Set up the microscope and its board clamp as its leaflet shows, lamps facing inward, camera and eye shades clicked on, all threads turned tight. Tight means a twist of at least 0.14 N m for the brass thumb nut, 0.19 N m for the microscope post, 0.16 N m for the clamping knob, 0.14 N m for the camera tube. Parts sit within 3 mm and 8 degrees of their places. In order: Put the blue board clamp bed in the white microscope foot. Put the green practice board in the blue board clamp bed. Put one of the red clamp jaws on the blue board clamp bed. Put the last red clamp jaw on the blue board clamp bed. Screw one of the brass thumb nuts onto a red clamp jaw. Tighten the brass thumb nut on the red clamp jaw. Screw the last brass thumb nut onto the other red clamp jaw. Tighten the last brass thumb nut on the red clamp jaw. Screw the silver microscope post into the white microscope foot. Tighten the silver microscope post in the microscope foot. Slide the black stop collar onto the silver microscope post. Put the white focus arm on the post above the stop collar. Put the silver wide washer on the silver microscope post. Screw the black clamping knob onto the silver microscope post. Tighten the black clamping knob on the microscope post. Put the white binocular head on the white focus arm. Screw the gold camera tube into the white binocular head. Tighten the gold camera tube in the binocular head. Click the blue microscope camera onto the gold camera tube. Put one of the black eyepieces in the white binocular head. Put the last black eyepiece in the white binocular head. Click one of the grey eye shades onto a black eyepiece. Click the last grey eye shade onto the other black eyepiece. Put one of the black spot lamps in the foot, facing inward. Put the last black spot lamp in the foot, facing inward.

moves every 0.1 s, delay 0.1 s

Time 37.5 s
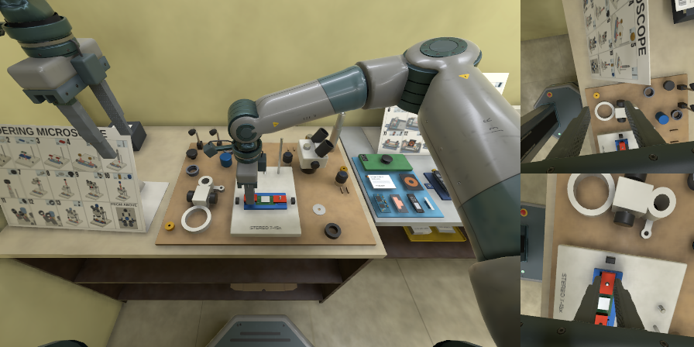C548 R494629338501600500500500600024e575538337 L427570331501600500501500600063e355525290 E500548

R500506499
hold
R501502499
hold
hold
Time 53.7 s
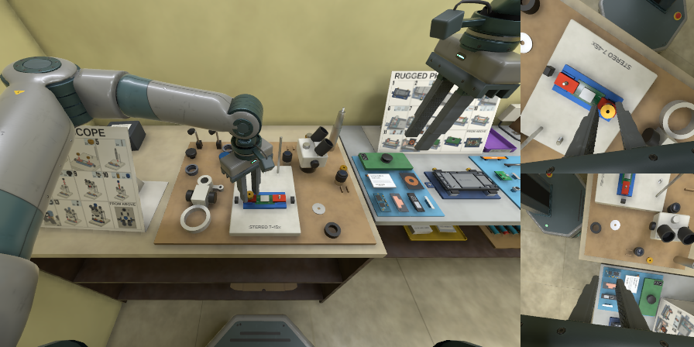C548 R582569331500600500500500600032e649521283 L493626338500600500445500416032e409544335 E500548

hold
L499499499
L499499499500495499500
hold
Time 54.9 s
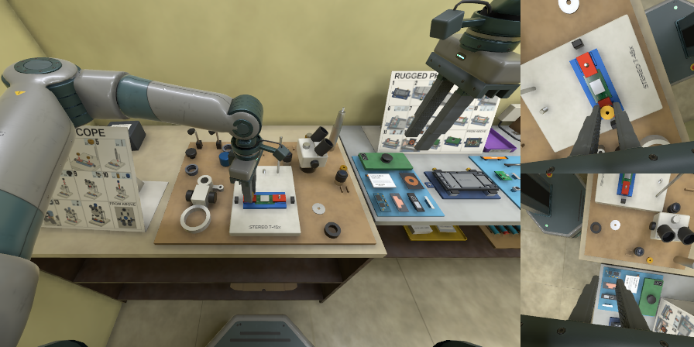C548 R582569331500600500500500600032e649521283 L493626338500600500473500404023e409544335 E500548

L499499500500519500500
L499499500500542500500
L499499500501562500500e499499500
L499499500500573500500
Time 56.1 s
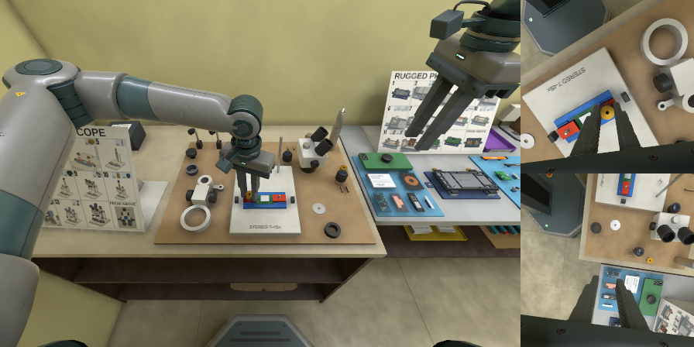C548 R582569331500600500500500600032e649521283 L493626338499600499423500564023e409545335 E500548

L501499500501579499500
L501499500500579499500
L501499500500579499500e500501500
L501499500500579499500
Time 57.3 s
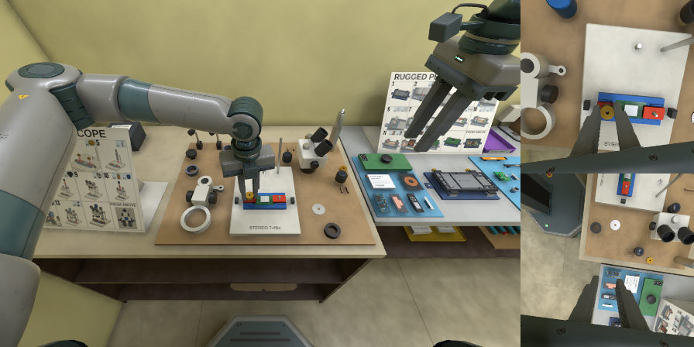C548 R582569331500600500500500600032e649521283 L493626338500600501600500503023e409546335 E500548

L500499498499578500500
L500499498500578500500e499500500
L500499498500578500500
L499499498500577500500
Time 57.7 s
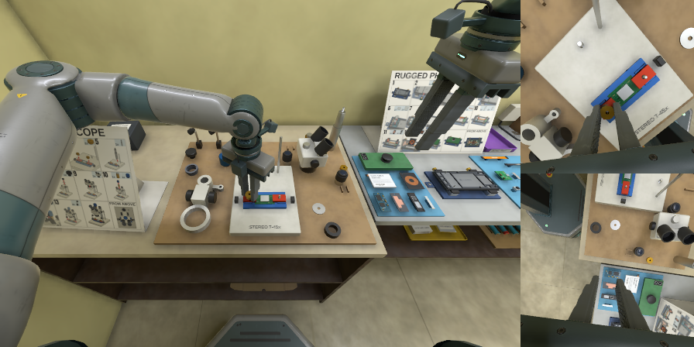C548 R582569331500600500500500600032e649521283 L493626338500600500561500420023e409545335 E500548

L499499498500560500500
L499499499500537500500
hold
hold
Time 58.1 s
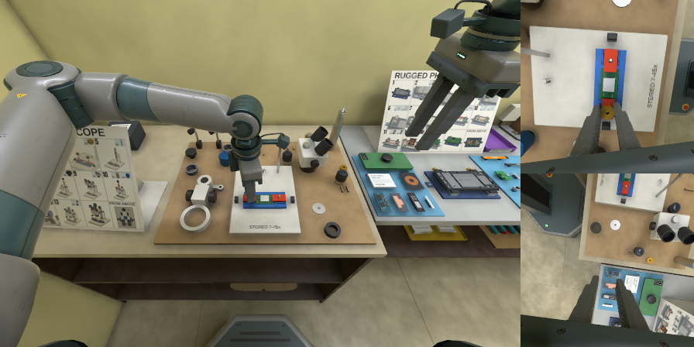C548 R582569331500600500500500600032e649521283 L493626338500600500513500401023e409546335 E500548

hold
hold
L499499499500500500510
L499499499500500500509
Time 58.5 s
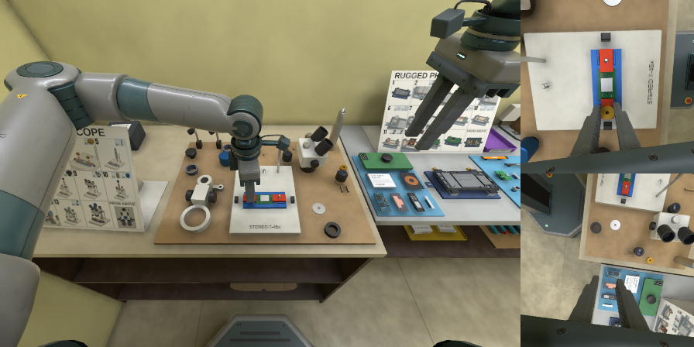C548 R582569331500600500500500600032e649521283 L493626338500600500512500401028e409546335 E500548

L499499499500498500500
L499499499500481500500
L499499499500458500500
L499499499500438500500
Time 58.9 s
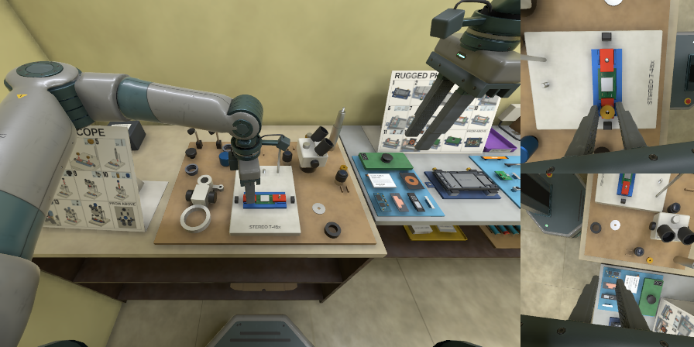C548 R582569331500600500500500600032e649521283 L493626338500600500521500402032e409546335 E500548

L499499499500428500500e499499500
L499499499500424500500
L499499499500423500500
L499499499500422500500
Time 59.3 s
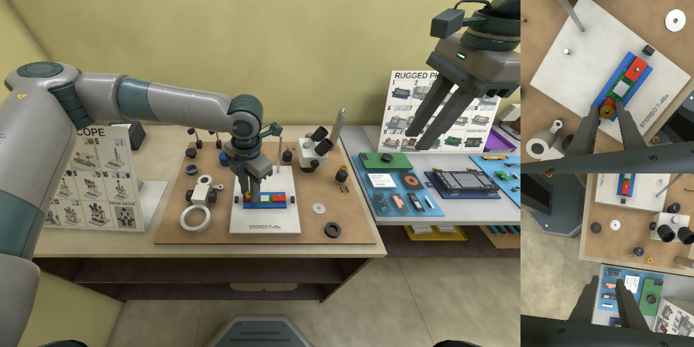C548 R582569331500600500500500600032e649521283 L493626338500600500582500443032e409546335 E500548

L499499499500422500500e500499500
L499499499501422500500
L500499499501422500500
L500500499500422500500e500498500
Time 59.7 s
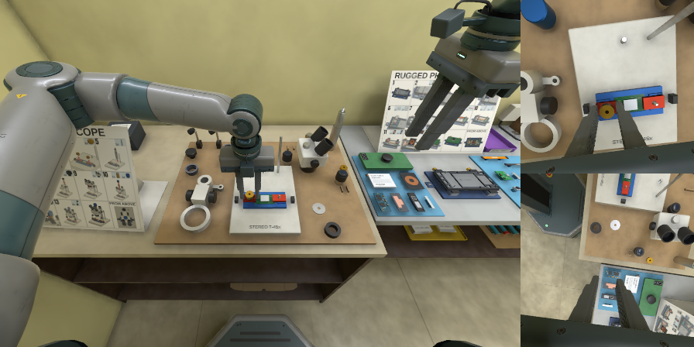C548 R582569331500600500500500600032e649521283 L493626338500600500597500523032e409545335 E500548

L499500499500422500500
L499499499500422500500
L499499499500422500500
L499499499500422500500
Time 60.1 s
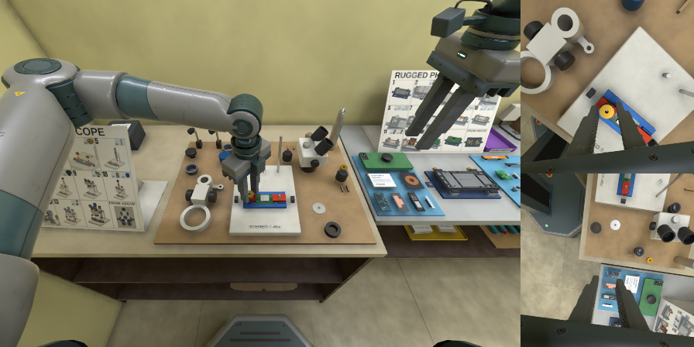C548 R582568331500600500500500600032e649520283 L493625338500600500539500592032e409545335 E500548

L499499499500422500500e500499500
L499499499500422500500
L499499499500422500500
L500499499500422500500
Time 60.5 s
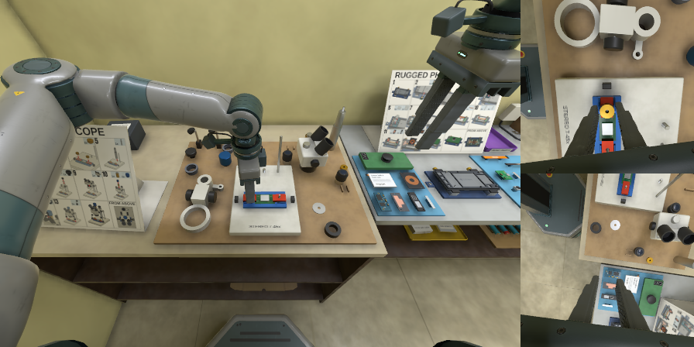C548 R582568331500600500500500600032e649520283 L493625338500600500467500594032e409544335 E500548

L500499499500422500500e500498500
L499500499500422500500
L499500499500422500500
L499499499500422500500
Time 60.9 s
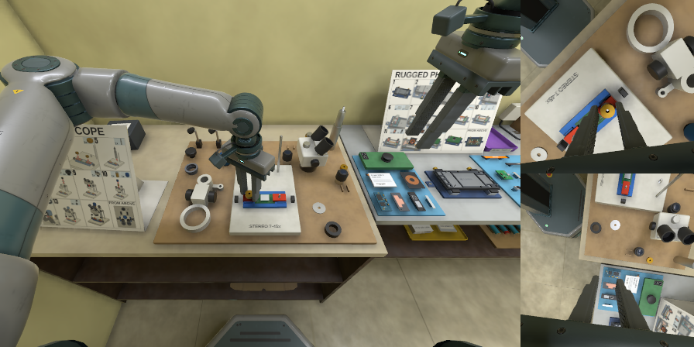C548 R582568331500600500500500600032e649520283 L493625338500600500404500528032e409543335 E500548

L499499499500422500500
L499499499500422500500e499497500
L499499499500422500500
L499499499501422500500
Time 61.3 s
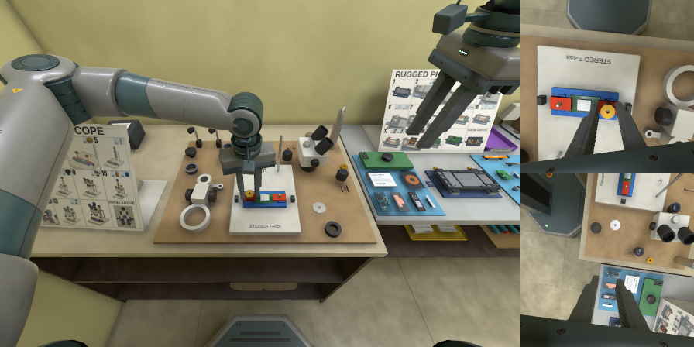C548 R582568331500600500500500600032e649520283 L493625338500600500410500457032e410543335 E500548

L499499499501423500500
L499499499501440500500
L499499499500463499500
hold
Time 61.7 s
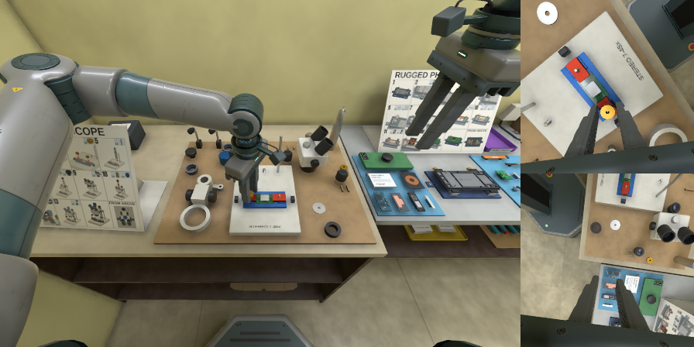C548 R582568331500600500500500600032e649520283 L493625338500600500468500405032e410543335 E500548

hold
hold
hold
L500499499500500500482
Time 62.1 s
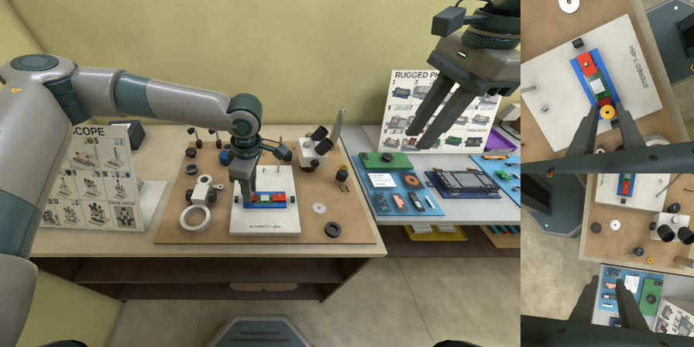C548 R582568331500600500500500600032e649520283 L493625338500600500473500404032e409543335 E500548

hold
hold
hold
L499499499500502500500
L499499499500519500500
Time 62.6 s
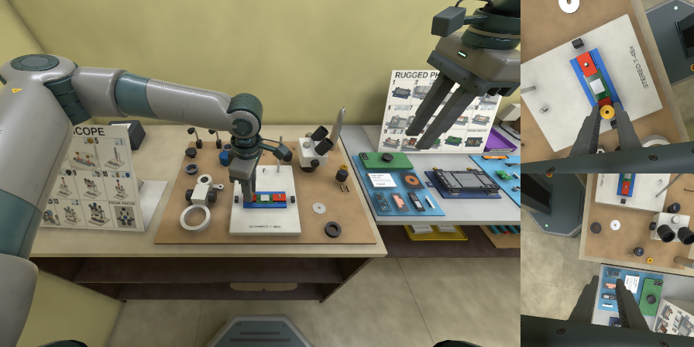C548 R582568331500600500500500600032e649520283 L493625338500600500473500404025e409543335 E500548

L499499499500542500500e500499500
L499500499500562500500
L499500499500572500500
L499500499500576500500
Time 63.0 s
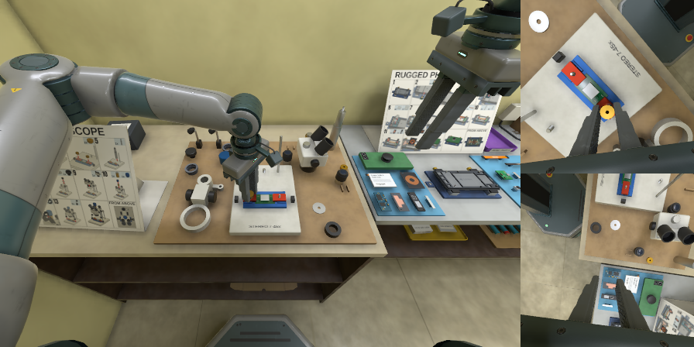C548 R582568331500600500500500600032e649520283 L493625338500600500421500438025e409543335 E500548

L500500500500578500500e502502501
L500500500500578500500
L500500500501578500500
L500500500501578500500
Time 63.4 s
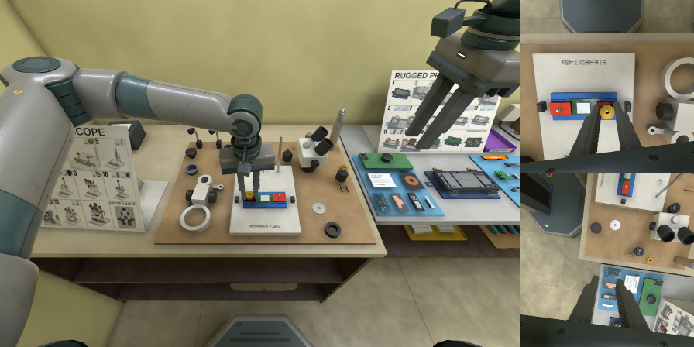C548 R582569331500600500500500600032e649521283 L493626338500600500400500507025e409544335 E500548

L500500500500578500500e499500500
L500500500500578500500
L500500500500578500500
L500500500500578500500
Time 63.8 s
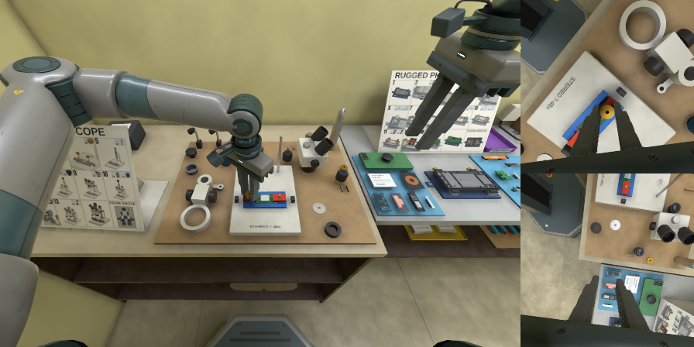C548 R582568331500600500500500600032e649520283 L493625338500600500439500579025e409544335 E500548

L501500499500579499500e499501500
L501500499500579499500
L501500499500579499500
L501500499500578499500
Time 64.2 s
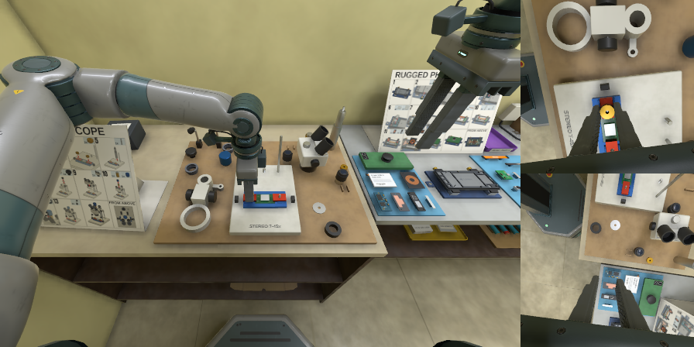C548 R582568331500600500500500600032e649520283 L493625338499600500529500596025e410544335 E500548

L501500499500578499500e498502500
L501500499500578499500
L501500499500578499500
L500500499500578500500
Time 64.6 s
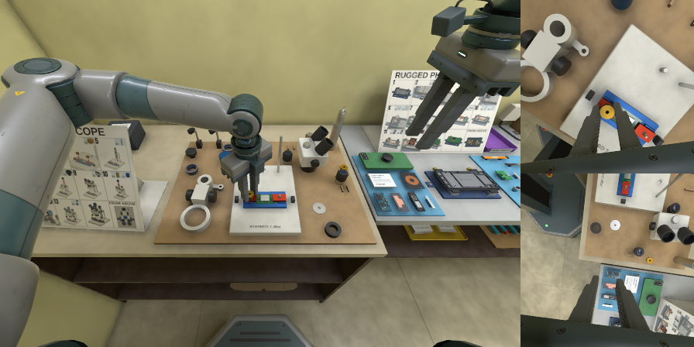C548 R582568331500600500500500600032e649520283 L493626338500600500590500543025e409545335 E500548

L500500499500578500500
L500500498500578500500e499501500
L500500498500578500500
L500500498500579500500
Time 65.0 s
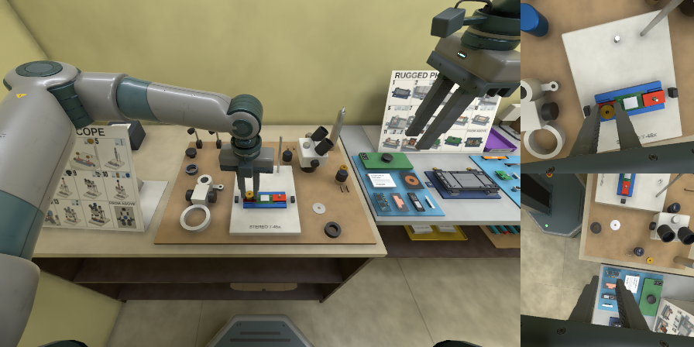C548 R582568331500600500500500600032e649520283 L493626338500600500596500471025e409545335 E500548

L500500498500579500500
L500500499500578500500e500500500
L500500499500577500500
L500500499500559500500
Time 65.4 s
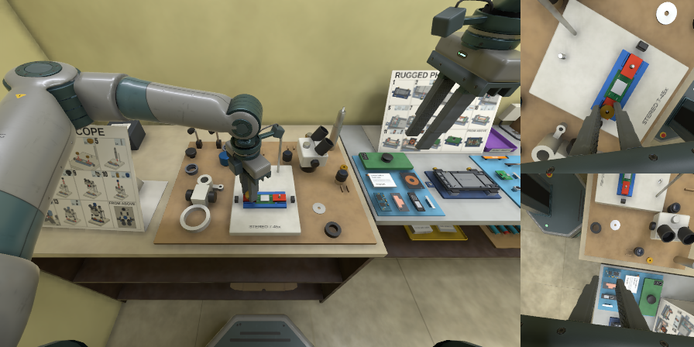C548 R582568331500600500500500600032e649520283 L493625338500600500543500409025e409545335 E500548

L499500499500537500500
hold
hold
hold
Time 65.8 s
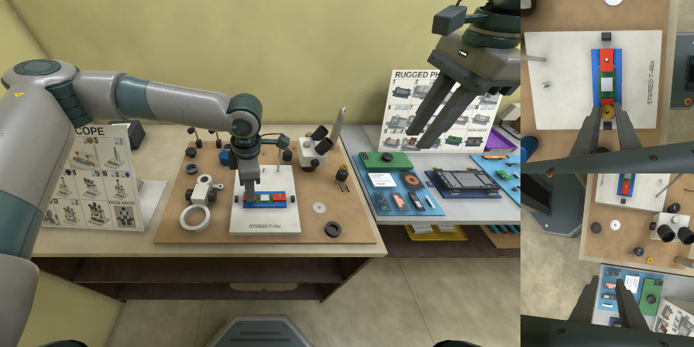C548 R582568331500600500500500600032e649520283 L493625338500600500512500401025e409545335 E500548

hold
L499499499500500500510
L499499499500496500507
L499499499500477500500
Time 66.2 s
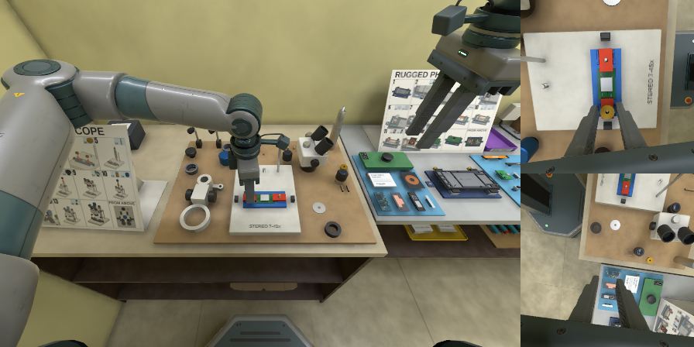C548 R582568331500600500500500600032e649520283 L493625338500600500512500401032e409545335 E500548

L500499499500454500500
L500499499500435500500
L500499499500426500500e503500501
L499499499500423500500
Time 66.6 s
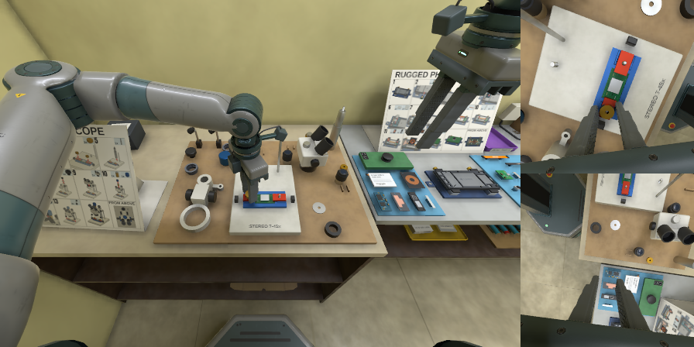C548 R582568331500600500500500600032e649520283 L493625338500600500563500423032e409546335 E500548

L499499499500422500500
L499500499500422500500e499499500
L499500499500422500500
L499499499500422500500
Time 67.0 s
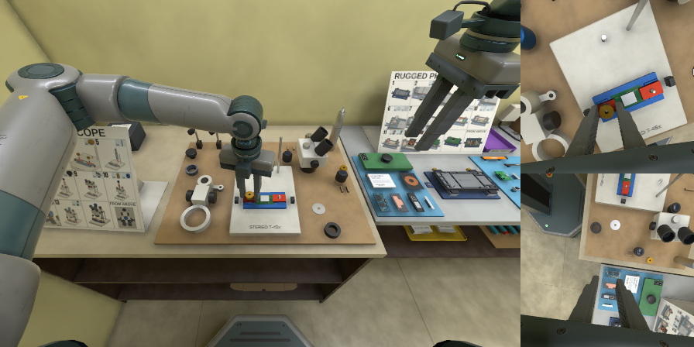C548 R582569331500600500500500600032e649521283 L493626338500600500600500506032e409546335 E500548

L499499499500422500500
L499499499500422500500e500498500
L499499499500422500500
L499499499500422500500
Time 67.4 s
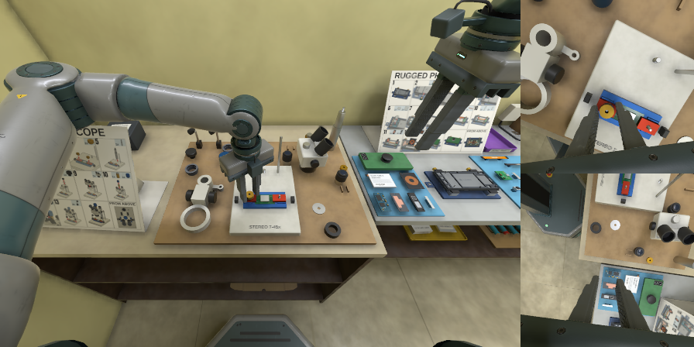C548 R582569331500600500500500600032e649521283 L493626338500600500562500578032e409546335 E500548

L499499499500422500500
L499500499500422500500e500499500
L499500499500422500500
L499499499500422500500
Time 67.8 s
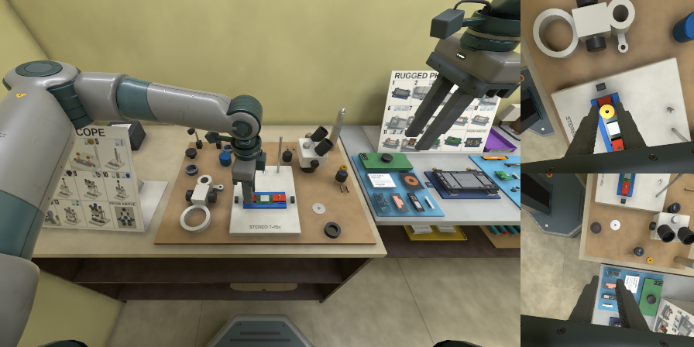C548 R582569331500600500500500600032e649521283 L493626338500600500483500599032e409545335 E500548

L500499499500422500500
L500499499500422500500e500498500
L499499499500422500500
L499499499500422500500
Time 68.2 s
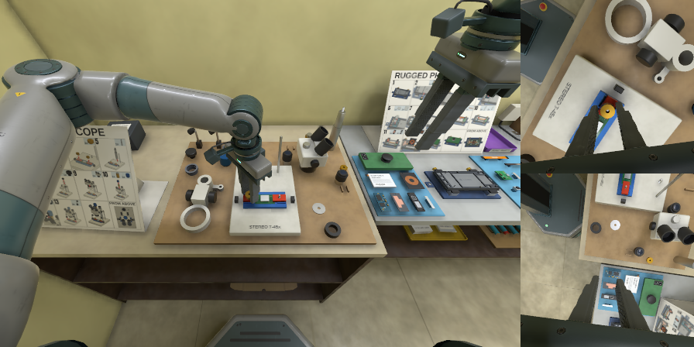C548 R582568331500600500500500600032e649520283 L493626338500600500421500562032e409544335 E500548

L499499499500422500500
L499499499500422500500
L499499499500422500500e499498500
L499499499500422500500
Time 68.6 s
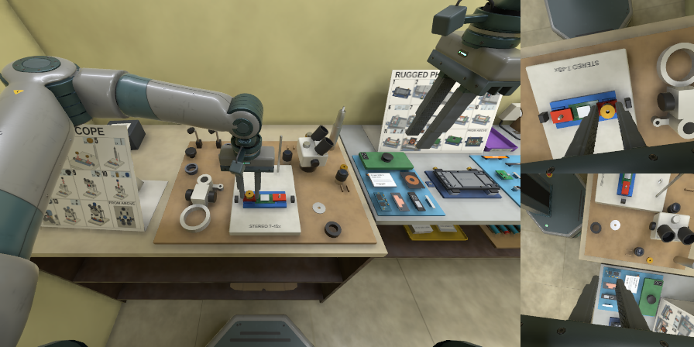C548 R582568331500600500500500600032e649520283 L493625338500600500402500483032e409544335 E500548

L499499499500422499500
L499500499500422500500
L499500499500425500500
L499499499500445500500e500498500
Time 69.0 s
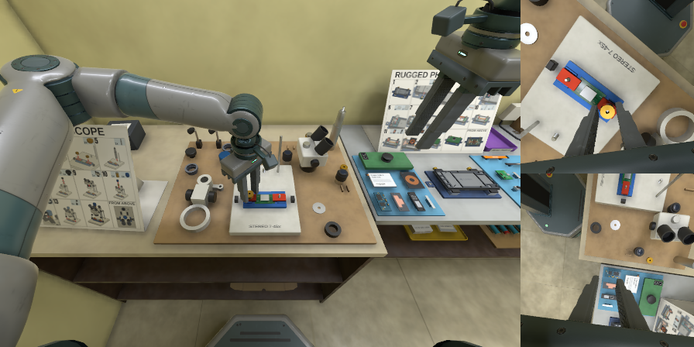C548 R582568331500600500500500600032e649520283 L493625338500600500455500411032e409544335 E500548

L500499499
hold
L499499499500496500500
hold
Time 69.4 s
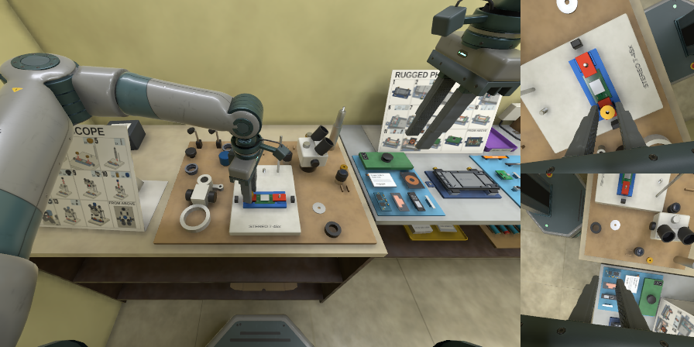C548 R582568331500600500500500600032e649520283 L493625338500600500472500404032e410543335 E500548

hold
L499499499501500500483
hold
hold
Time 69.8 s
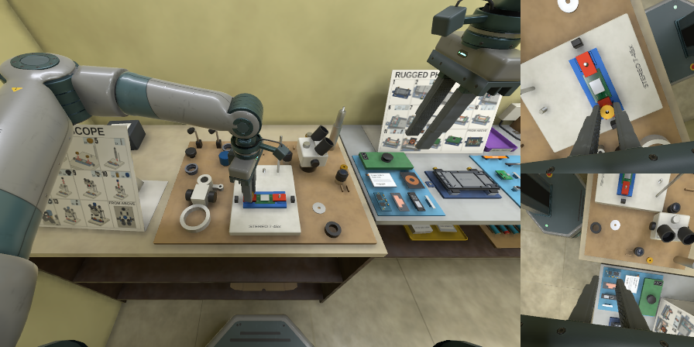C548 R582568331500600500500500600032e649520283 L493625338500600500472500404023e410543335 E500548

hold
L499499499500504499500
L499499499500523499500
L499499499500546499500
L499499499500564500500
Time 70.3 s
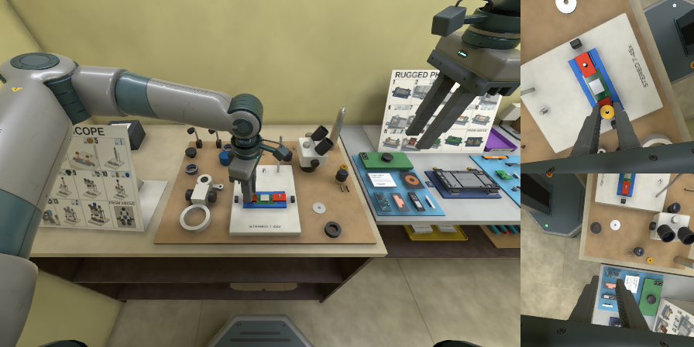C548 R582568331500600500500500600032e649520283 L493625338500600500455500411023e409543335 E500548

L499499499500573500500e501503501
L500499499500576500500
L500499499500578500500
L500500499500578500500e500500500
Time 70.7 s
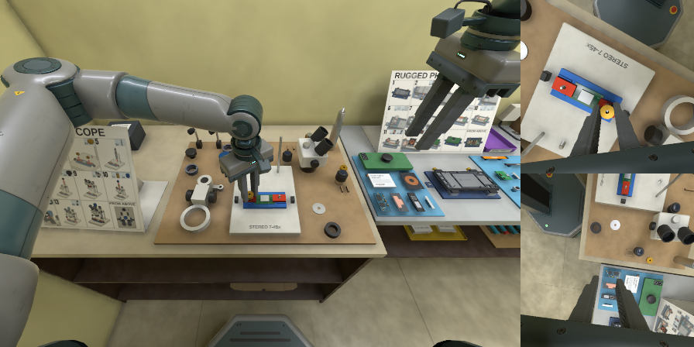C548 R582569331500600500500500600032e649521283 L493627338500600500409500460023e409545335 E500548

L500500499500578500500
L500499499500578500500
L500499499500578500500
L500499499500578500500e499501500
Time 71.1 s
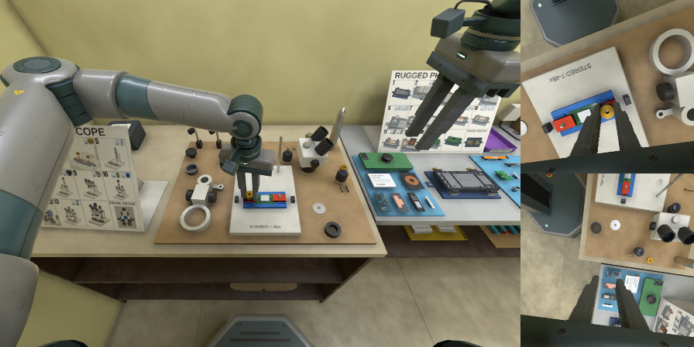C548 R582568331500600500500500600032e649520283 L493625338500600500414500550023e409544335 E500548

L500499499500578500500
L500500499500578500500
L500500499500578500500
L500499499500578500500e502502501
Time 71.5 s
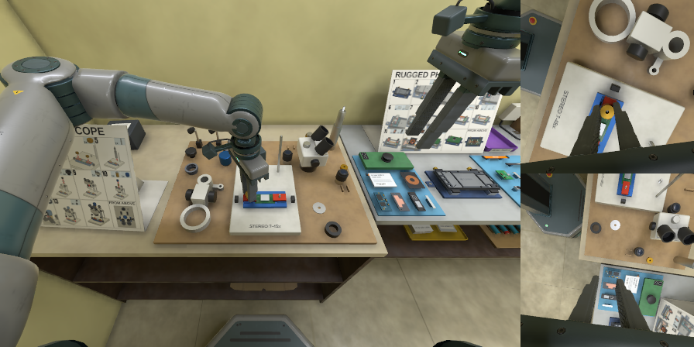C548 R582568331500600500500500600032e649520283 L493625338500600500470500595023e409544335 E500548

L500499499500578500500
L500499499500578500500
L500499499500578500500
L500500499500578500500e501501500
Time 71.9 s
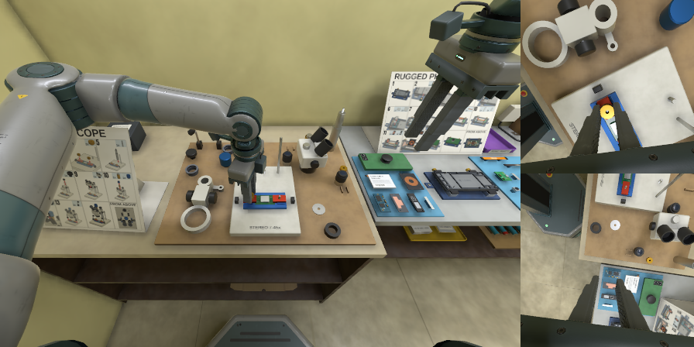C548 R582570331500600500500500600032e649521283 L493627338500600500551500586023e409547335 E500548

L500500499500578500500
L500499499500578500500
L500499499500578500500
L500499499500578500500e500499500
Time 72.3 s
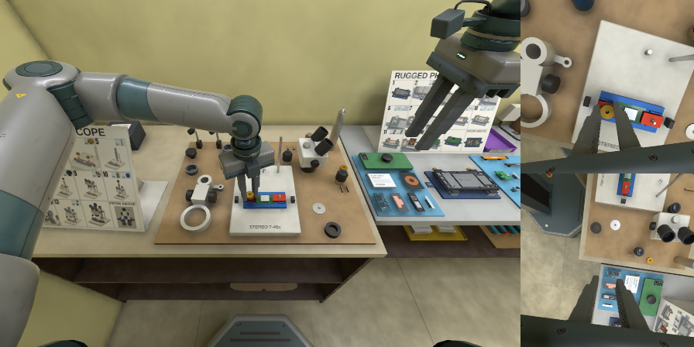C548 R582569331500600500500500600032e649521283 L493626338500600500598500520023e409546335 E500548

L500499499500578500500
L500500499500578500500
L500500499500578500500
L500499499500578500500e502502501
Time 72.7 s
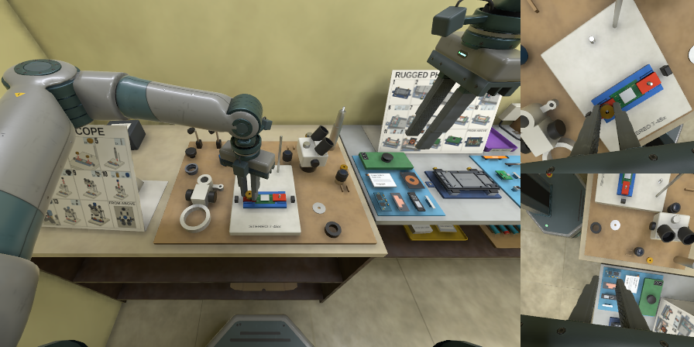C548 R582568331500600500500500600032e649520283 L493625338500600500580500440023e409545335 E500548

L499499499500574500500
L499499499500555500500
L499499499500532500500
hold
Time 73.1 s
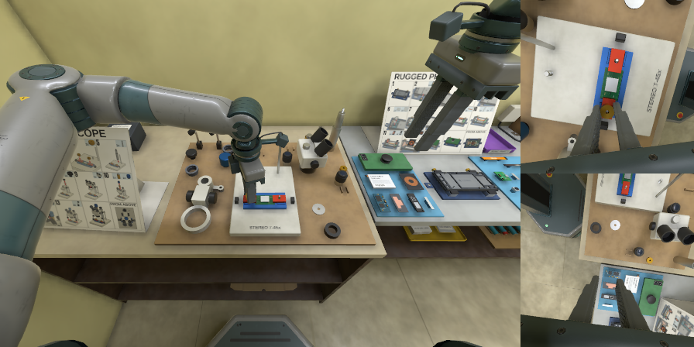C548 R582570331500600500500500600032e649521283 L493627338500600500520500402023e409547335 E500548

hold
hold
hold
L499499499500500500510
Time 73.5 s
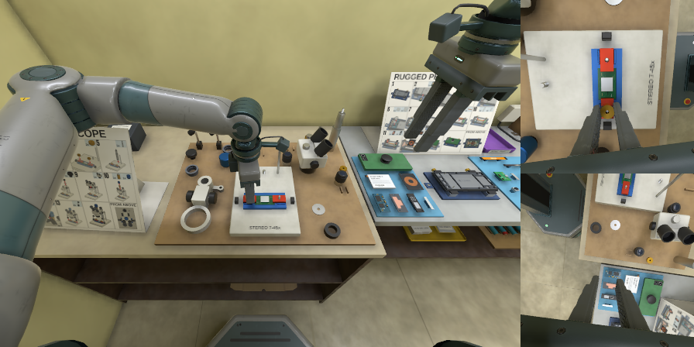C548 R582570331500600500500500600032e649521283 L493627338500600500513500401023e409547335 E500548

L499499499500496500509
L499499499500478500500
L499499499500457500500
L500500499500440500500
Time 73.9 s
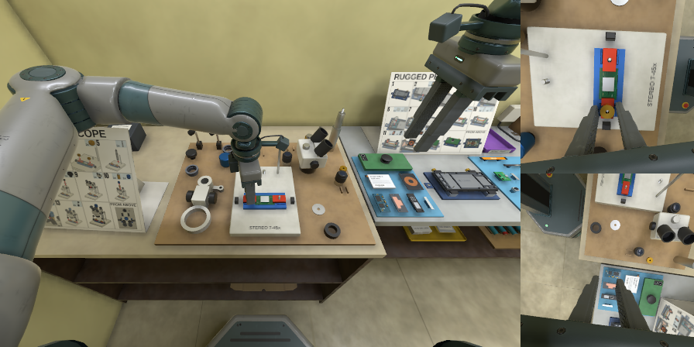C548 R582570331500600500500500600032e649521283 L493627338500600500538500408032e409548335 E500548

L500500499500431500500e500500500
L500499499500428500500
L499499499500428500500
L499499499500428500500
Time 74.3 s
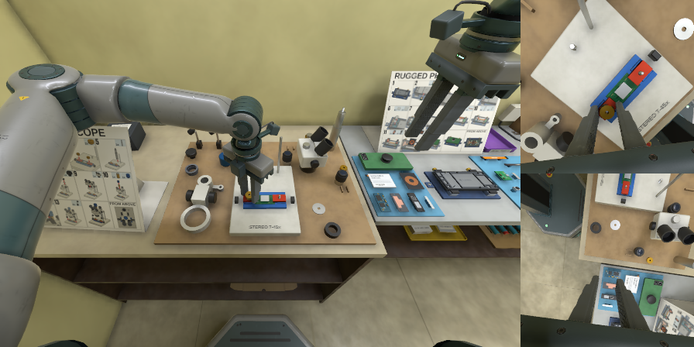C548 R582569331500600500500500600032e649521283 L493626338500600500587500451032e409546335 E500548

L499499499500427500500
L499499499500427500500
L499499499500427500500e501500501
L499499499500427500500
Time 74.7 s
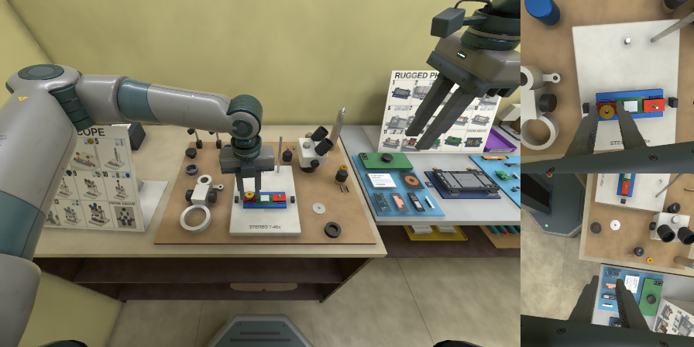C548 R582569331500600500500500600032e649521283 L493626338500600500596500527032e409547335 E500548

L499499499500427500500
L499500499500427500500
L499500499500427500500e501500500
L499499499500427500500
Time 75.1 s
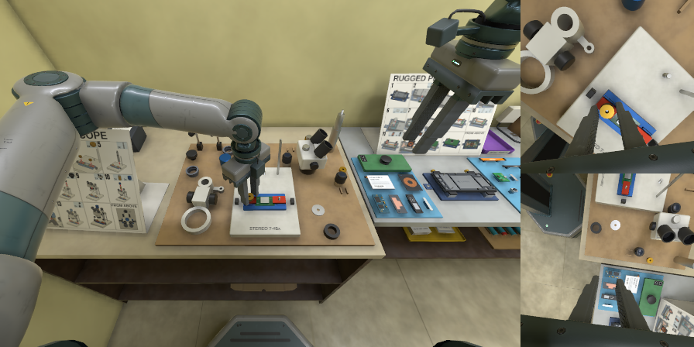C548 R582571331500600500500500600032e649522283 L493628338500600500549500587032e408550335 E500548

L499499499500427500500
L499498499500427500500
L499499499500427500500
L499500499500427500500e501500500
